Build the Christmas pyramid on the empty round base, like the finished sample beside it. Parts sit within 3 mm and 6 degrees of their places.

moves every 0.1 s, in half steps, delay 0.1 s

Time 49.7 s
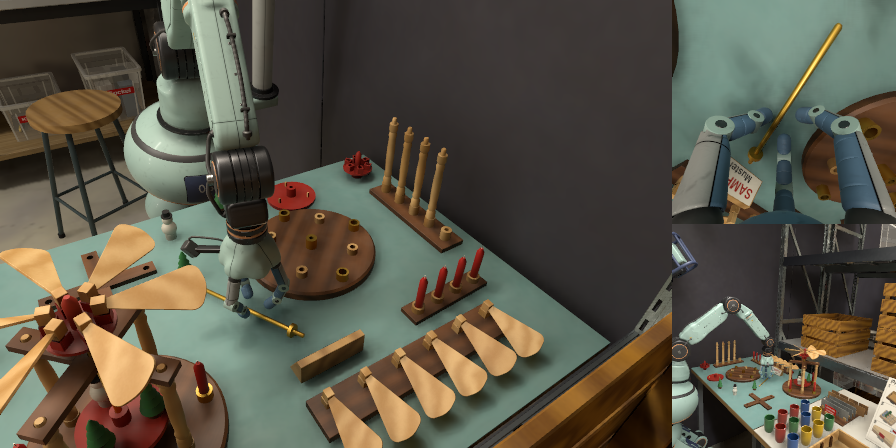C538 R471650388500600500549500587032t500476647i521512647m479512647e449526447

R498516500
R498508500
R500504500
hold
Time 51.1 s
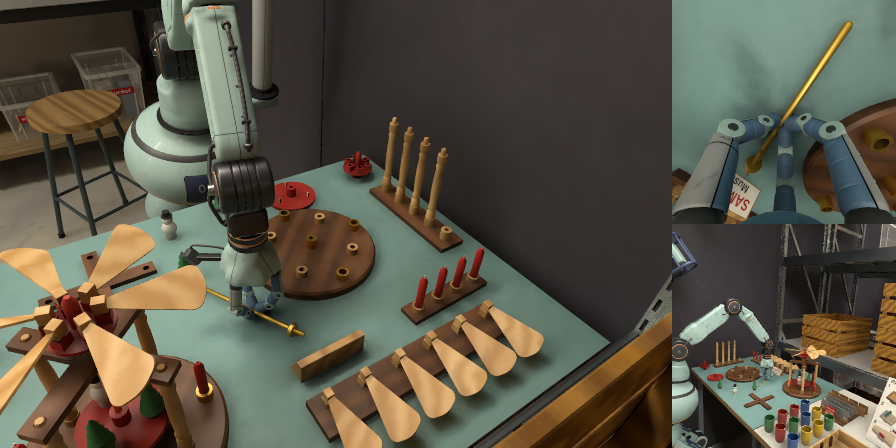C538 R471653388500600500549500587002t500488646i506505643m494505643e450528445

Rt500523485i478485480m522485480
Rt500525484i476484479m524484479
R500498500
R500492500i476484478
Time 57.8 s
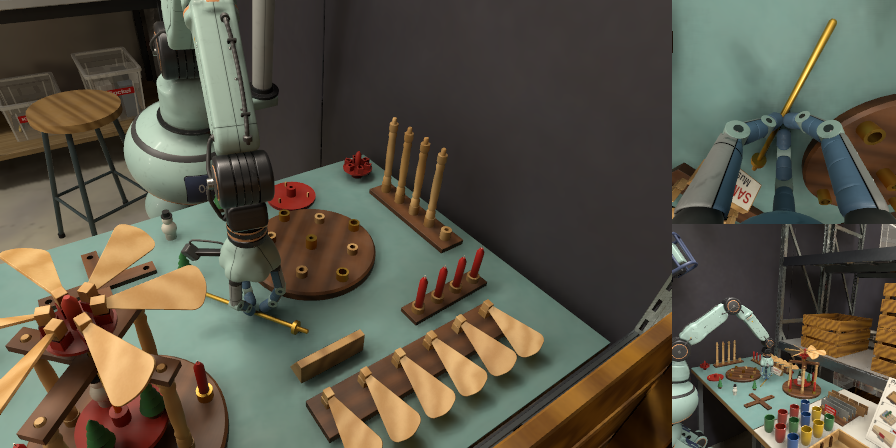C538 R471651388500600500549500587007t500490648i508503646m486508648e449527446

Rt500498499
hold
R500500500
hold
R500494500
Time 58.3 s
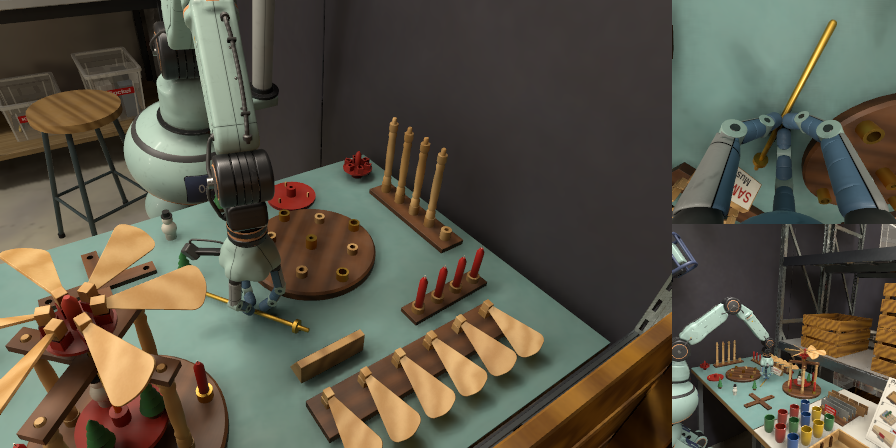C538 R471651388500600500549500587007t500488647i508502645m486508647e449527446

R500480500
R500470500500506500500
R500470500500518500500
R500478500500538500500
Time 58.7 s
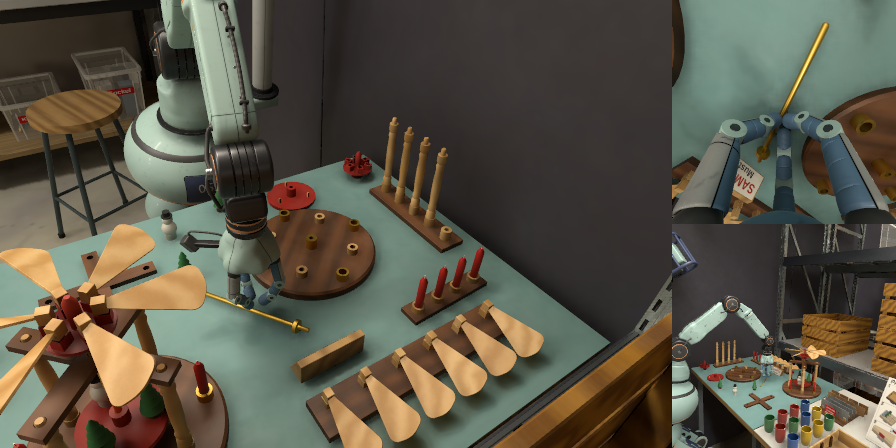C538 R471646388500600500552500585007t500488647i508502645m486508647e449525448

R500488500500566500500
R500494500500588500500
R500498500498600500500
R500500500498608500500
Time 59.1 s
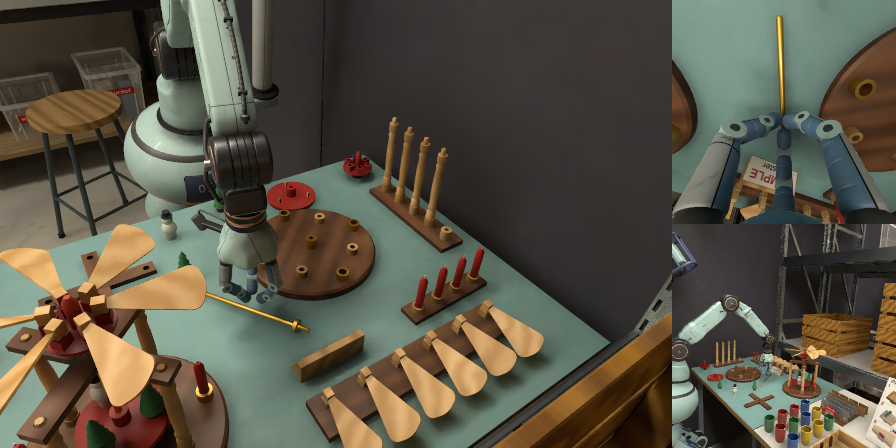C538 R471644388500600500588500547007t500488647i508502645m486508647e448523449

R500500500500608500500
R500500500500608500500
R498500500500610500500
R498500500498610500500
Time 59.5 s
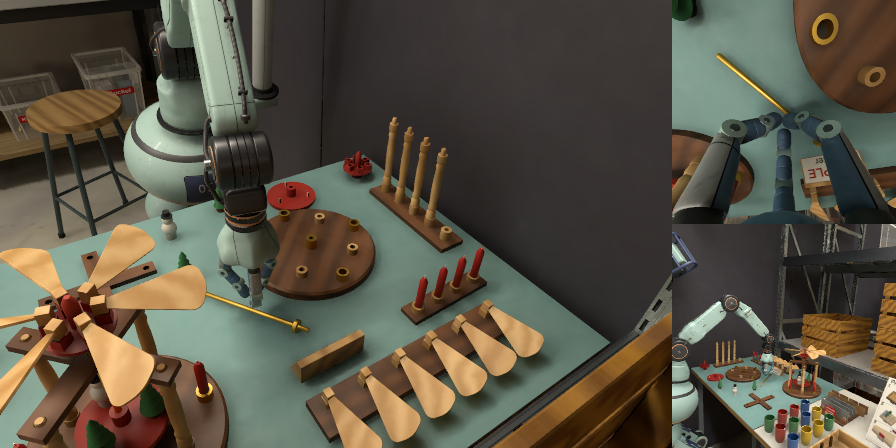C538 R471644388500600500595500469007t500488647i508502645m486508647e448523449

R500500498498610500500
R500500500500608500500
R500502500500608500500
R500502500498612500500
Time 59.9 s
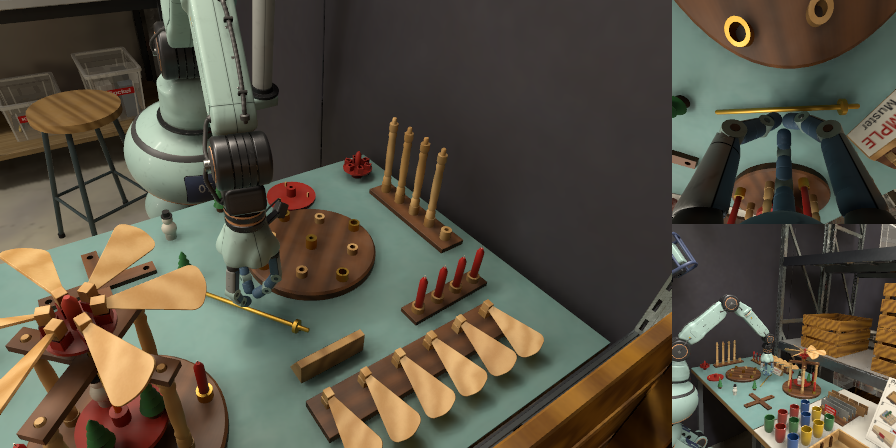C538 R471644388500600500542501409007t500488647i508502645m486508647e448523449

R500500500498610500500
R500498500498608500500
R500500500498608500500
R500500500498610498500
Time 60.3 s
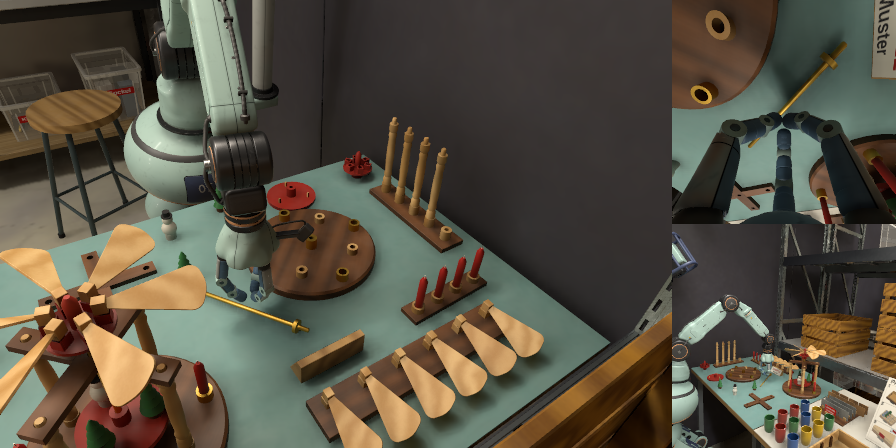C538 R471644387499600500463500407007t500488647i508502645m486508647e448523449

R500500500500612498500
R498500500500610500500
R498502500500604500500
R500500500498598500500
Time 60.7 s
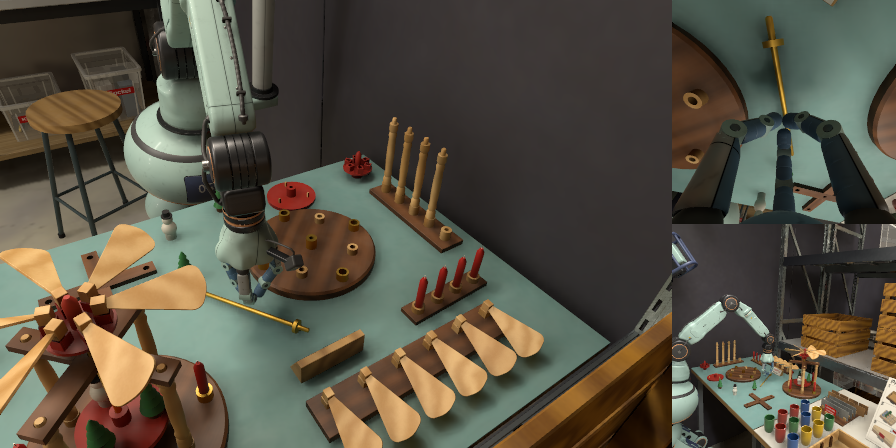C538 R471644387500600500407500463007t500488647i508502645m486508647e448523449

R500500500498586500500
R500500500500570500500
R500500500500552500500
R500500498500540500500
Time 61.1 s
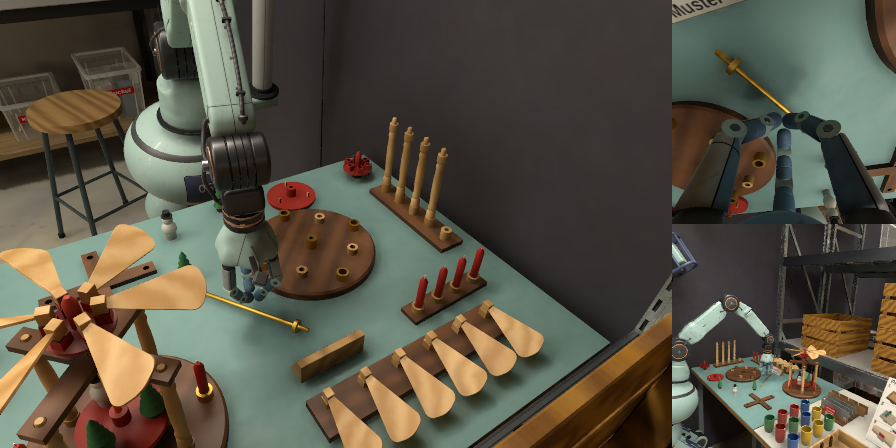C538 R471644387500600500402500522007t500488647i508502645m486508647e448523449

R500500500500528500500
R500500500500518500500
R500500500500510500500
R500500500500506500500
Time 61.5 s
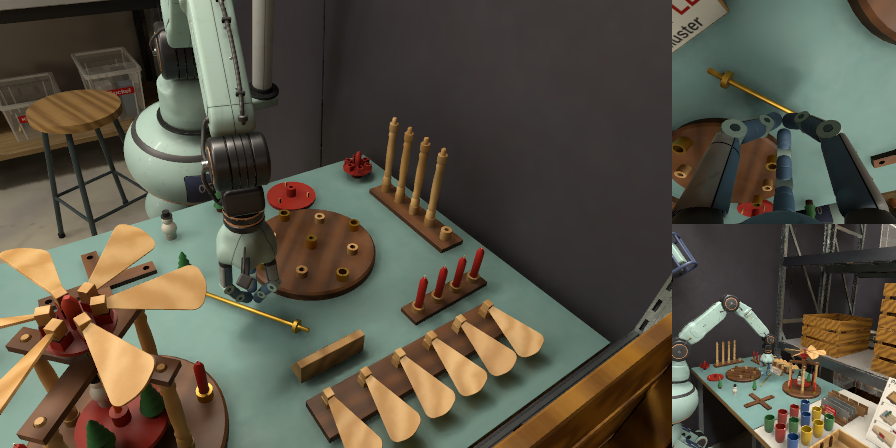C538 R471644387500600500408500540007t500488647i508502645m486508647e448523449

hold
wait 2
Rt500517491i504505500m496502499
Rt500520487
Rt500519487i505504500
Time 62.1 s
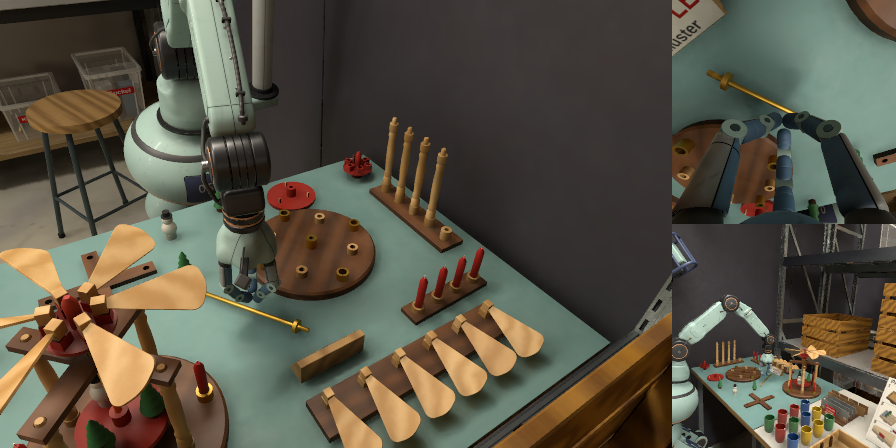C538 R471644387500600500409500542006t500491646i508503645m486508647e448523449

Rt500518485i508503501
Rt500516483
Rt500514482i505503501
Rt500512481
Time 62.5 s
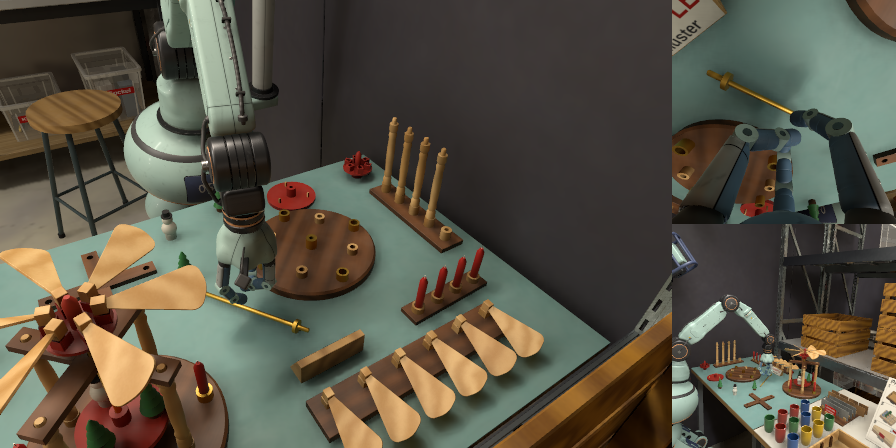C538 R471644387500600500409500542020t500516628i516509646m482510646e448523449

Rt500508486
Rt500505492
Rt500501497
Rt500499499
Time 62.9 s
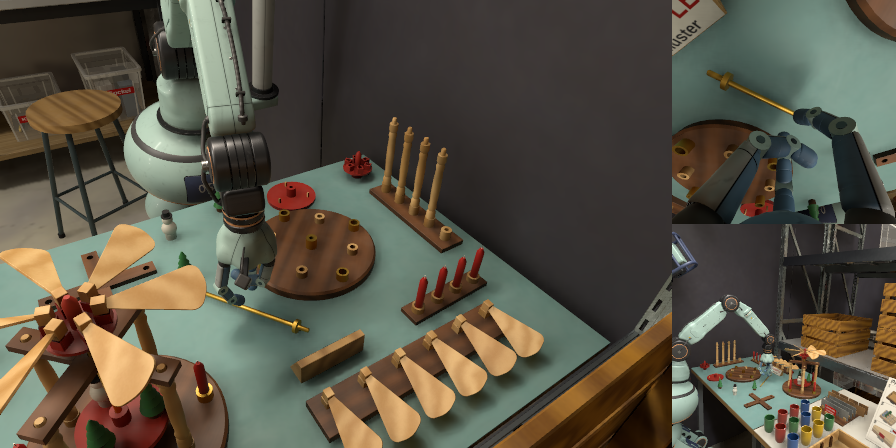C538 R471644387500600500409500542030t500528608i518511647m482510647e448523449

Rt500499499
R500502500t500499498
R500508500t500500497
R500516500t500500497
R502528498500498500500t500500497
R502536498t500500497
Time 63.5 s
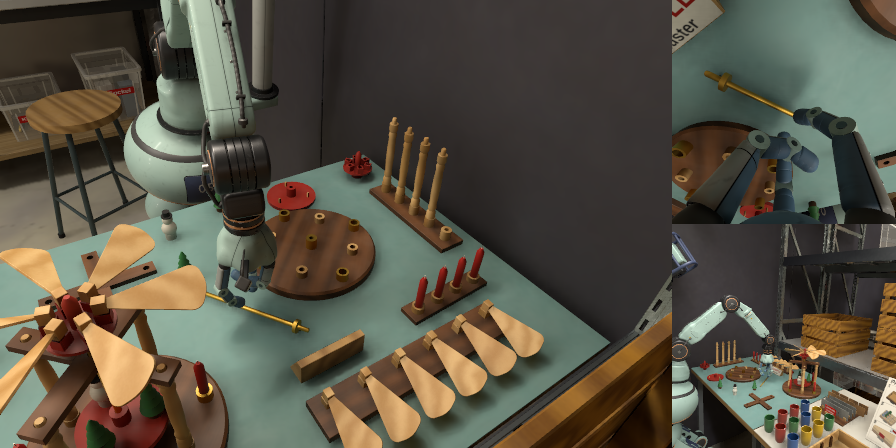C538 R471645387500600500409500542029t500527605i518511647m482510647e448524448

R500532498t500500496
R500524500t500500496
R500514500
R500508500t500501499
